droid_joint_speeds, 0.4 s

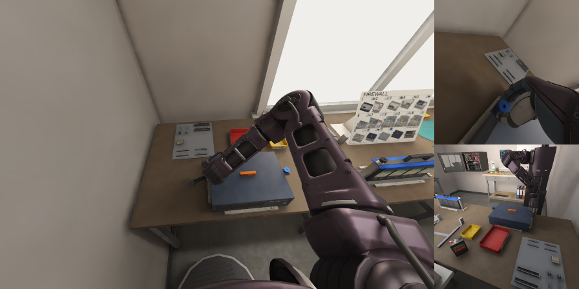R joints 94 21 -135 115 29 -61 121, 459 -46 105, -1 0 -100, 100 6 -1, 18, tips 13 24 104, 20 55 105, 5 54 105, -8 33 50, -18 33 45. Torso joints 770. Base. Head -12 48. Camera 129 -18 670, 65 -14 -74, -21 -98 0

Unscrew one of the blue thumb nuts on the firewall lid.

[0.00, 0.39, -0.02, -0.35, 0.09, 1.65, -2.11, 0.96, 0.000, 0.000, 0.000, 0.000, 0.000, 0.000, 0.000, 0.000, 0.000, 0.000, 0.002, -0.002, 0.000, 0.000, 0.000, 0.009, 0.000, 0.000, 0.000, 0.00, 0.00]
